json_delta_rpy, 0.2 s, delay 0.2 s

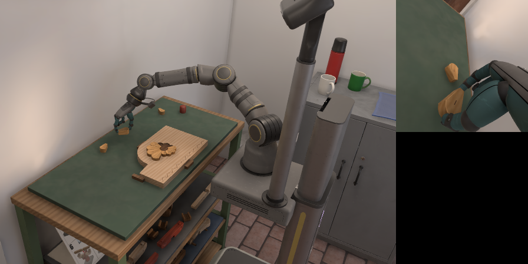R 607 142 87, 1 0 -100, 50 86 0, 26, tips 13 13 104, 13 66 105, 5 38 53. Base. Camera -277 1209 948, 38 -76 -53, -87 -49 7

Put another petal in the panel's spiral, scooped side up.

{"arm": {"position": {"x": -16.2, "y": -4.2, "z": -0.1}, "rotation": {"roll": 0.0, "pitch": 0.4, "yaw": 7.9}, "grip": 0.14}}
